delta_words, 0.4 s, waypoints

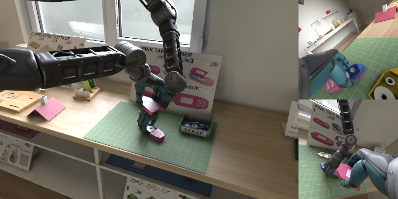R 4 389 686, -7 99 9, 76 -1 66, 45, tips 15 14 124, 20 74 126, 4 74 125, -12 73 122. L 2 568 793, -12 99 3, 76 8 64, 38, tips 16 -19 124, 21 -71 125, 4 -72 125, -12 -71 121. Base. Camera 593, 1 48 88, 100 -2 0

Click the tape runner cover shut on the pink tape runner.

R left 8 down 3 away 2 close 15t502524495i500487498m500493498r500497500 L left 1 up 2 tipaway 0 open 1t500502500i500498500m500498500r500498500 B500500500
